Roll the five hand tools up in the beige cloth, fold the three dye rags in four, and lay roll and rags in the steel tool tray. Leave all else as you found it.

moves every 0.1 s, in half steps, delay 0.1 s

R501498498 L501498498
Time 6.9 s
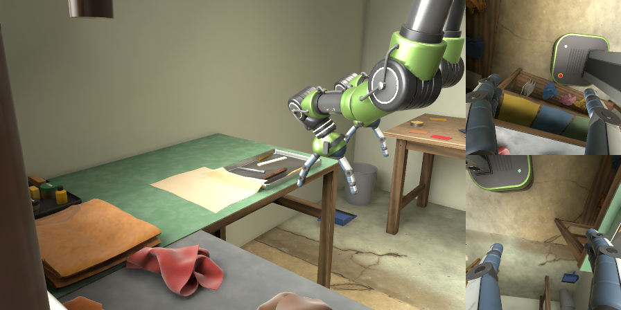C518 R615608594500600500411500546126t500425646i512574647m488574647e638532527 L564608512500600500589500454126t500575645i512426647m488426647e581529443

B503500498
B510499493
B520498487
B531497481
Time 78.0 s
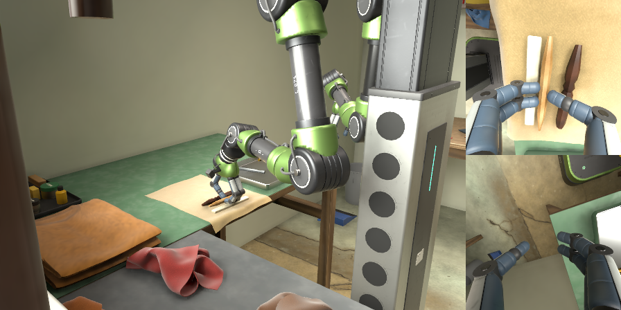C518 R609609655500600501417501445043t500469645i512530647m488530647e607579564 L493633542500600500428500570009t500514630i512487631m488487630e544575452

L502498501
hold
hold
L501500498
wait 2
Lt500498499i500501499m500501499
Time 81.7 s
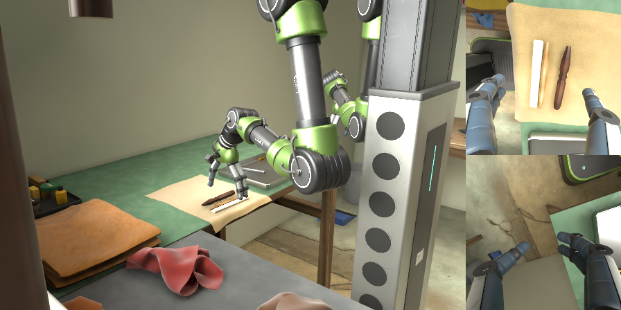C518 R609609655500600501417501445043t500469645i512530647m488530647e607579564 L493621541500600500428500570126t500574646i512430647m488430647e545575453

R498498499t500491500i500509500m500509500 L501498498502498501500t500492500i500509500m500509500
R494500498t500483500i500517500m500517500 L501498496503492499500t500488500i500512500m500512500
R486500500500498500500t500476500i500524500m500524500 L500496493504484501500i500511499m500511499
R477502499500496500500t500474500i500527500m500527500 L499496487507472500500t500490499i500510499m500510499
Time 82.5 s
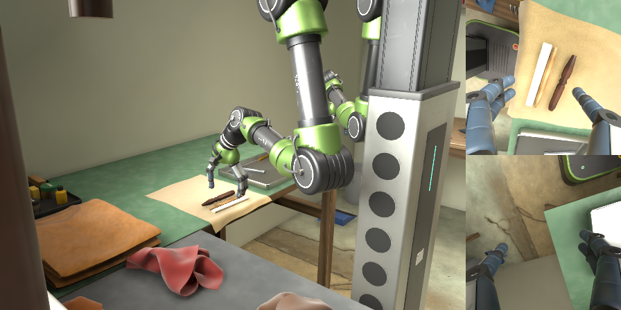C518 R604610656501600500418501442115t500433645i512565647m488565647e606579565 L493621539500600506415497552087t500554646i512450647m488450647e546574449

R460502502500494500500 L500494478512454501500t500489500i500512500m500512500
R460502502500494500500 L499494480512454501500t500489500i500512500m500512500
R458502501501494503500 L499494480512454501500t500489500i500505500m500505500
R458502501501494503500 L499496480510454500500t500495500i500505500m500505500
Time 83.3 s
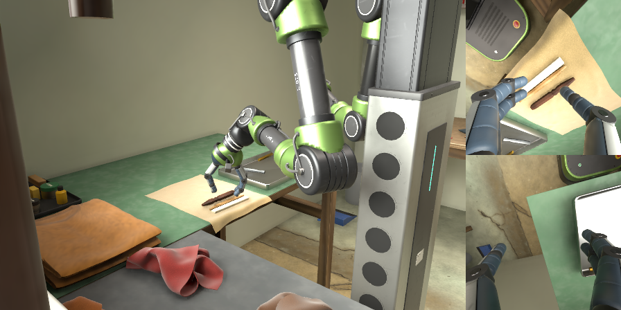C518 R590611657500600500423500437120t500431646i512568646m488568646e604579568 L493619533493598518400493501051t500535645i512467647m488467647e545571443

R458502501 L500494478509454501500t500495500i500504500m500504500
R458502501500494500500 L502494480509454501500t500501501i500499501m500500501
R460502502500494500500 L502494480510454500500i500498500m500499500
R460502502500494500500 L501496481512454501500i500498500
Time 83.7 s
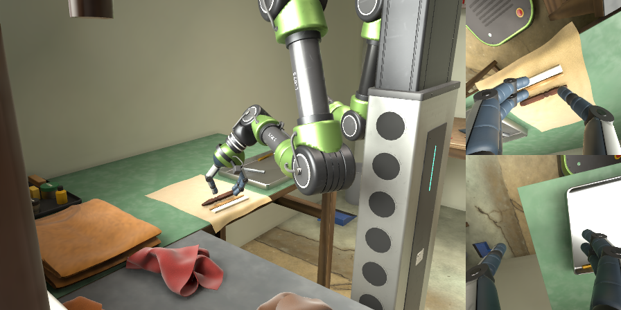C518 R583611657501600500425501434120t500431646i512568646m488568646e603579569 L492618530487597521404493474045t500532645i512470647m488469647e544571441

R460502502499494502500 L501496481512454501500
R460502502501494503500 L501494481510454500500
R460502502501492503500 L501494481510454500500
R458502501500492500500 L501494481510454500500
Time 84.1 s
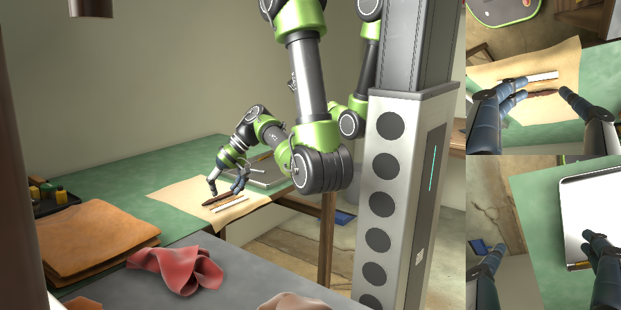C518 R576612658500600500427500431120t500431646i512568646m488568646e601578571 L492617527482595523414496449048t500533646i512468647m488468646e543570440

R458504501500494500500 L501496481513456499500
R460504499500494500500 L502496482514456497500
R462504498500494500500 L502498482515456496500
R463506497500494500500 L502498482517458492500
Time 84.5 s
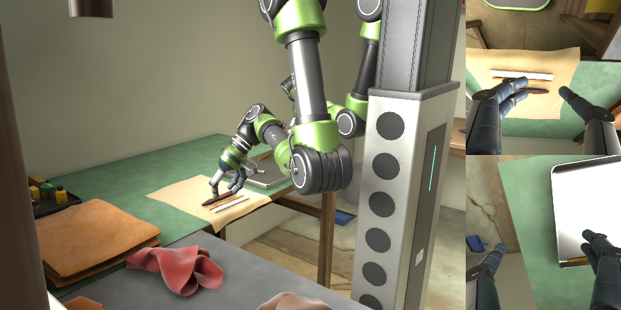C518 R569613658500600500430500429120t500431646i512568646m488568646e599578573 L492617524476594525430501429048t500533646i512468647m488468646e543570440

R465508495500494500500 L502500482521458490500
R466508493 L505500482522460489500
R466506493502494501500 L504500483522460489500
R466506493 L505500482521460490500
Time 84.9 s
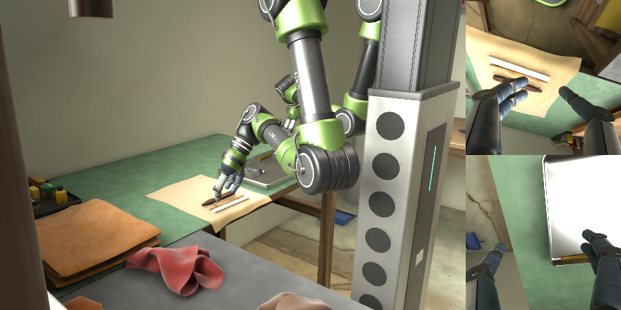C518 R563614658501600500432500426120t500431646i512568646m488568646e597577574 L493617522474592530449513415048t500533646i512468647m488468646e545570439

R466506493501494503500 L502500482521460490500
R465508495499494502500 L504500483522460489500
R465508495499494502500 L504502483522460489500
R465508495500494500500 L504502483522460489500
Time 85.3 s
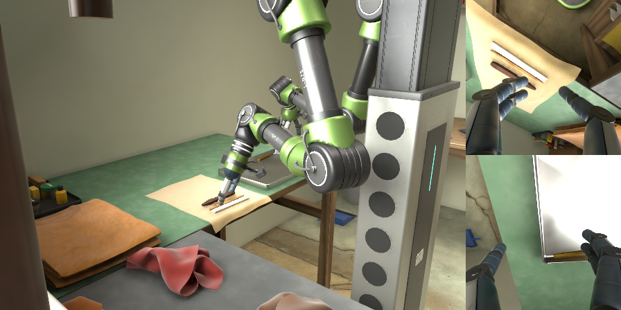C518 R557615657500600500435500424120t500431646i512568646m488568646e596577575 L493617519472589535471527408048t500533646i512468647m488468646e550568438

R466508493500494500500 L504502483522460489500
R466508493500494500500 L504500483522460489500
R466506493 L504500483521460490500
R465506495500494500500 L504500483523460491500
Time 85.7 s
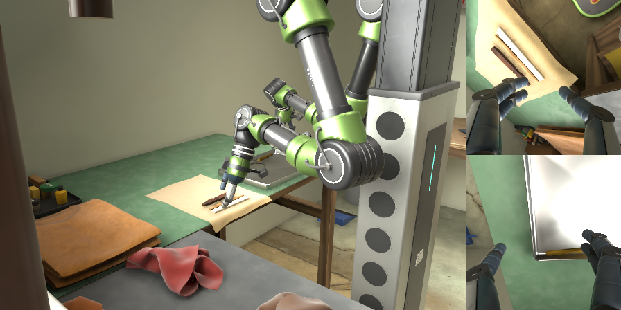C518 R551617656500600500437500422120t500431646i512568646m488568646e593577576 L493617517469587540494540408048t500533646i512468647m488468646e556566437

R466508493 L504500483523460491500
R466508493500494500500 L505502482522460489500
R466508493502494501500 L504500483522458489500
R465506495502494501500 L504500483522458489500
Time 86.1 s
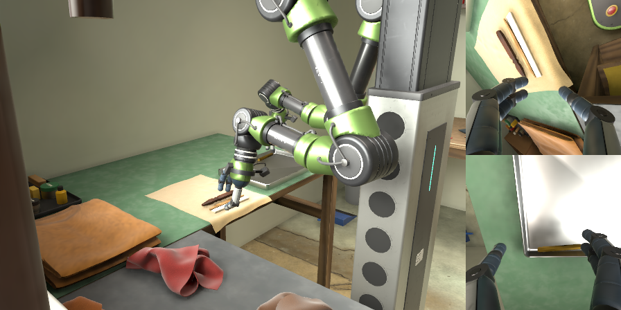C518 R545619656501600500440500420120t500431646i512568646m488568646e591576578 L494617514465583543517551416048t500533646i512468647m488468646e563564437

R466508496 L503500485524460490500
R465508495499494502500 L504502483524460490500
R466508493499494502500 L504502483521460490500
R467506495500494500500 L506500485521462490500
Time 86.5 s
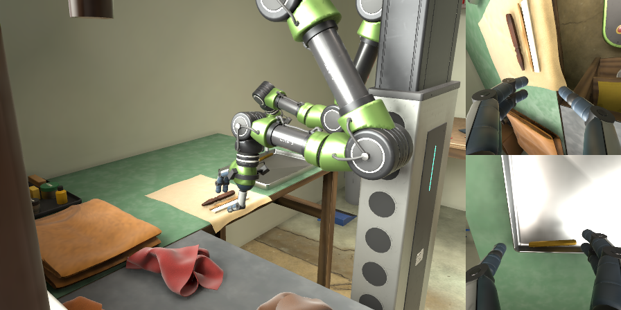C518 R539620655500600500442500418120t500431646i512568646m488568646e589575579 L494617512459580545539559430048t500533646i512468647m488468646e571561439

R472506495500496500500 L505500486518468491500
R478504497500496500500 L502500489515476493500
R487502498 L502500494509484497500
R494500498
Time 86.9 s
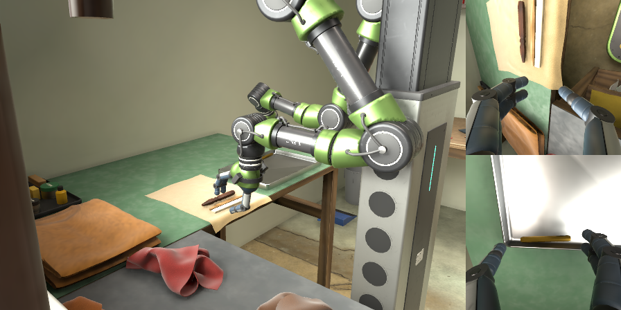C518 R535621655500600500444500417120t500431646i512568646m488568646e586574580 L494618510455577544553563444048t500533646i512468647m488468646e578558443

hold
hold
hold
R499504497t500502501i500498501m500498501
R499512497t500510502i500491502m500491502 L501500498
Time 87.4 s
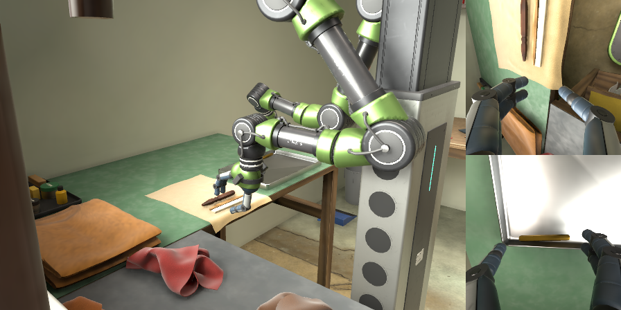C518 R534621654500600500445500417120t500431646i512568646m488568646e586574580 L494618510454577544555564446048t500533646i512468647m488468646e579558443

R499520497502502501500t500502501i500498501m500498501
R499526497t500510502i500492502m500492502
R499526497t500498499i500502499m500502499
R499522497t500505500i500496500m500496500
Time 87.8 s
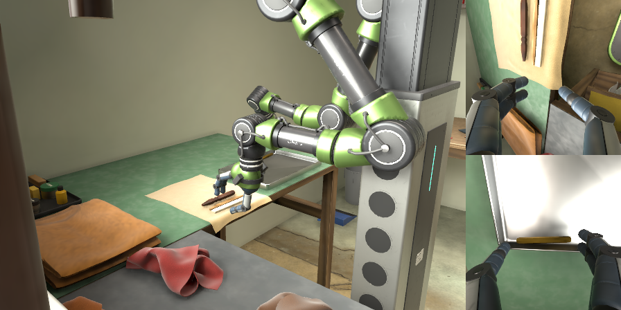C518 R534625654500600500444500417106t500438648i512562648m488562648e586574580 L494618510454577544555564446048t500533646i512468647m488468646e579558443

Rt500512501i500491501m500491501
Rt500496499i500503499m500503499
Rt500493498
R501500498
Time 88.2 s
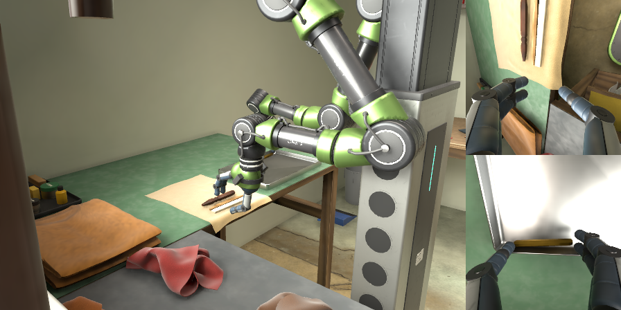C518 R533627654500600500444500417101t500441647i512559648m488559648e586574579 L494618510454577544555564446048t500533646i512468647m488468646e579558443

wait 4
R501500498
R501502498
R501506498
R501506498
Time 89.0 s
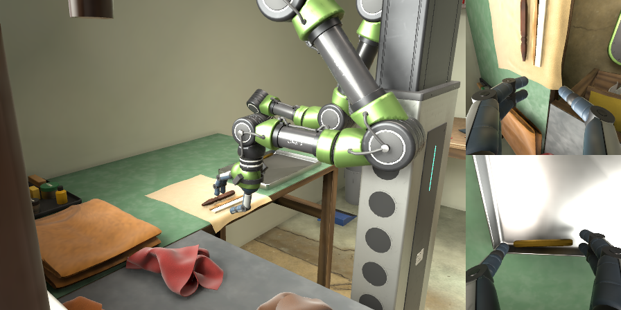C518 R533627654500600500444500417112t500435646i512564647m488564647e586574579 L494618510454577544555564446048t500533646i512468647m488468646e579558443

R501506498
R500506500
R500506500
R502506501
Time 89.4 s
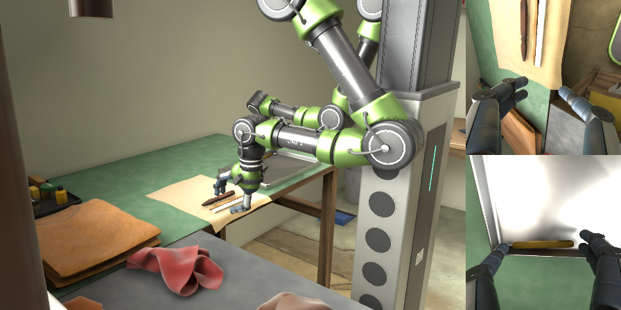C518 R533629654500600500444500417112t500435646i512564647m488564647e586574579 L494618510454577544555564446048t500533646i512468647m488468646e579558443

R503506499
R501506498
R501506498498500499500
R501506498
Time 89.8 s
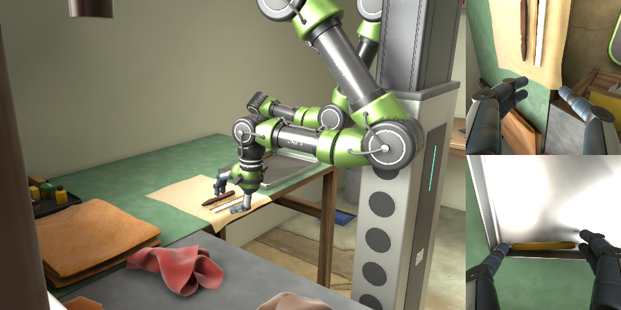C518 R534630654500600500444500417112t500435646i512564647m488564647e586574579 L494618510454577544555564446048t500533646i512468647m488468646e579558443

R500506500
R500506500
R501506498
R501498498
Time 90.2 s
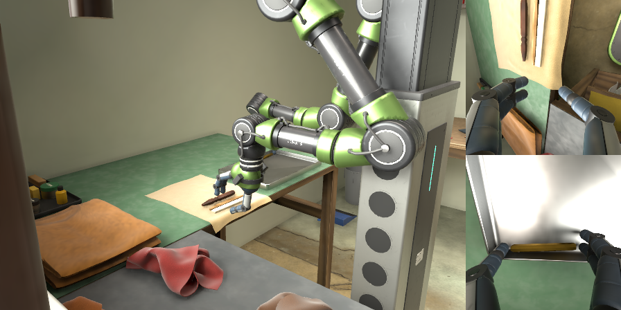C518 R534631654500600499444500417113t500435646i512565647m488565647e586574580 L494618510454577545555564446048t500533646i512468647m488468646e579558443

hold
hold
hold
Rt500499500
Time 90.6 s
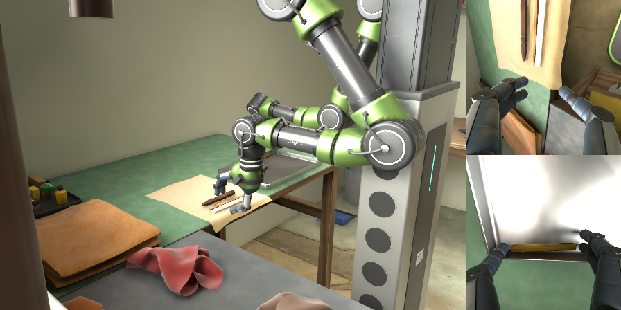C518 R534631654500600499444500417113t500435646i512565647m488565647e586574580 L494618510454577544555564446048t500533646i512468647m488468646e579558443

hold
Rt500505500i500495500m500495500
Rt500505500
Rt500505500m500495500
Rt500505500i500495500m500495500
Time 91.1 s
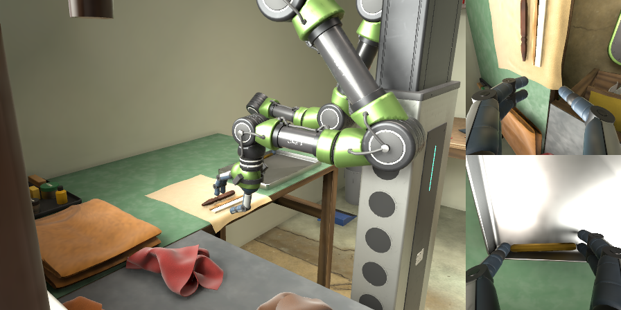C518 R534631654500600500444500417105t500438646i512561647m488561647e586574580 L494618510454577544555564446048t500533646i512468647m488468646e579558443

Ri500495500m500495500
Ri500497500m500497500
Rt500509501i500494501m500492501
Rt500516501i500490501m500487501
Rt500516501i500489501
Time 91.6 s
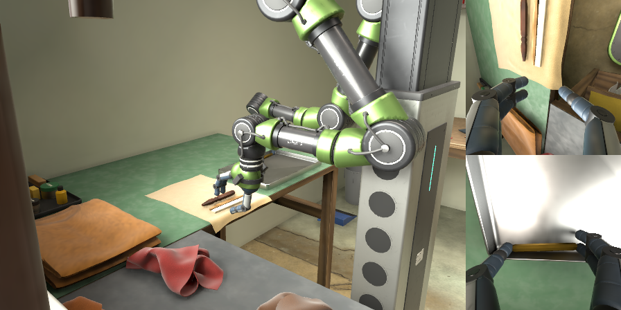C518 R534631654500600499444500417098t500443646i512557647m488559646e586574580 L494618510454577544555564446048t500533646i512468647m488468646e579558443

Rt500515500i500489501m500483501
Rt500511500i500495500m500485501
Rt500507500i500501500m500487501
Rt500504501i500504500m500489502
Rt500502501i500505500m500490502
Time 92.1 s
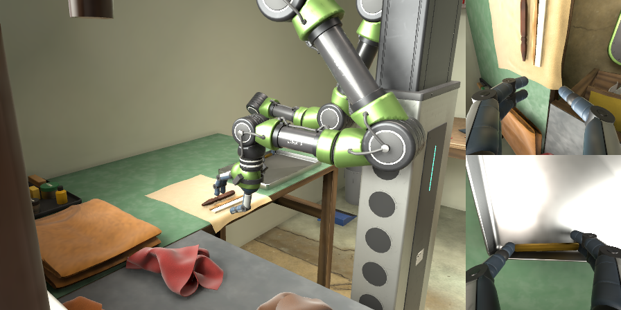C518 R534631654500600499444499417093t500446645i512550647m488561646e586574580 L494618510454577545555564446048t500533646i512468647m488468646e579558443

Rt500502501i500506500m500491502
Rt500502500m500493501
Rt500504500i500502500m500490501
Rt500508500i500497500m500488501
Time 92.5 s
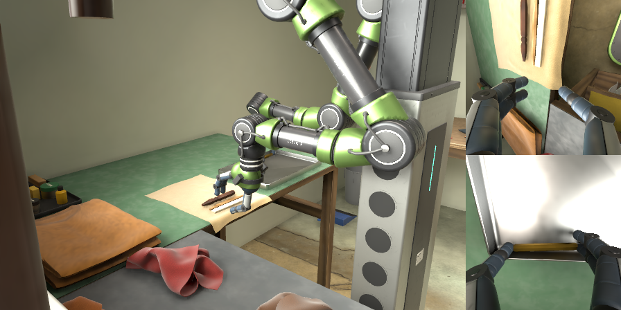C518 R534631654500600499444499417097t500443646i512555647m488560646e586574580 L494618510454577544555564446048t500533646i512468647m488468646e579558443

Rt500511500i500495500m500486501
R501498498t500510501i500496500m500489501
R501494498t500507501i500498500m500491501
R501486498t500505501i500501500m500492501
R501480498t500503500i500501500m500492501
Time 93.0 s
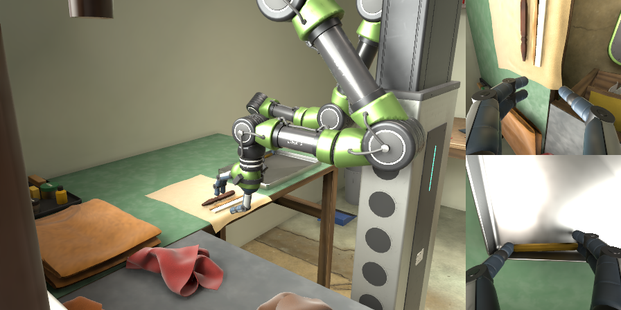C518 R534631654500600499444500417095t500444645i512552647m488560646e586574580 L494618510454577544555564446048t500533646i512468647m488468646e579558443

R502474497t500502500m500493501
R503474495t500502500i500501500m500494501
R502472494t500502501i500502500
R501474496m500495501
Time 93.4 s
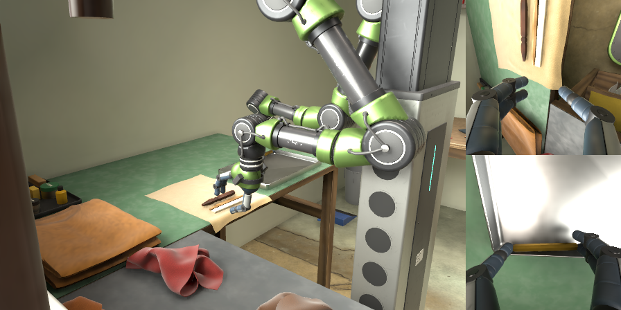C518 R534627654500600500444500417096t500443645i512553647m488560646e586574580 L494618510454577544555564446048t500533646i512468647m488468646e579558443

R501478496t500502501
R501484498t500504500i500499500m500493501
R501490498t500508500i500496500m500490501
Rt500511501i500494501m500488501
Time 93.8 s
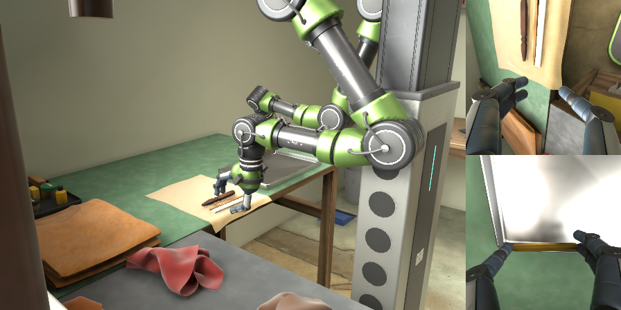C518 R534624653500600500444500417097t500442646i512555647m488559646e586574579 L494618510454577544555564446048t500533646i512468647m488468646e579558443

Rt500509501m500489501
Rt500506501i500499500m500491501
Rt500504501i500502500m500492501
Rt500503501i500504500m500493501
R501496498t500506500i500501500m500489501
R501492498t500513500i500495500m500485501
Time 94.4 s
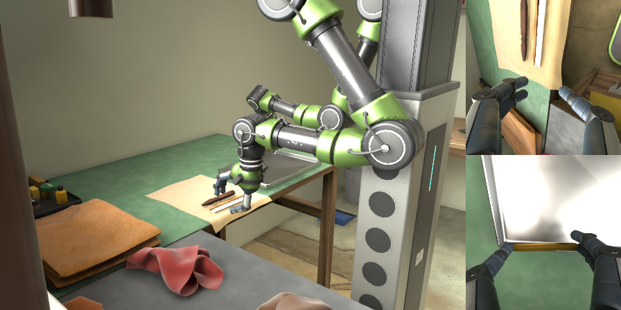C518 R534623653500600500444500417095t500443646i512551647m488560646e586574579 L494618510454577544555564446048t500533646i512468647m488468646e579558443

R501488498t500517500i500491500m500481501
R501488498i500492500
R501490498m500481501
Rt500510501i500501500m500484502
